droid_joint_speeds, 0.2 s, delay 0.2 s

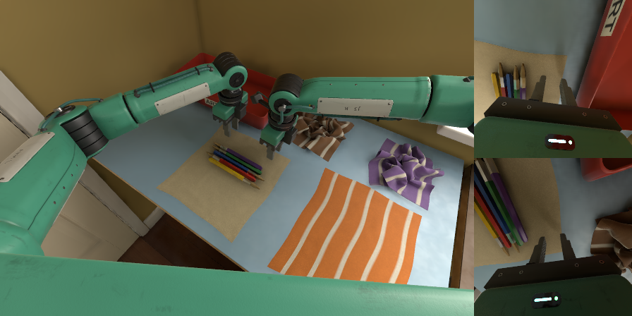R joints 86 28 -102 102 -96 77 -161, 550 -75 30, 0 0 -100, 83 -56 0, 30. L joints 68 20 -73 83 68 -95 -62, 633 59 27, 0 0 -100, 85 -52 0, 30. Torso joints 551. Base. Head 4 54. Camera 129 5 572, 58 4 -81, 7 -100 0

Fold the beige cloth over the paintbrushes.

[-0.07, -0.01, -0.04, -0.04, -0.07, -0.06, -0.01, 0.73, -0.05, -0.01, -0.03, -0.04, -0.05, 0.07, -0.02, 0.73, 0.000, 0.000, 0.000, 0.00, 0.00, 0.00]
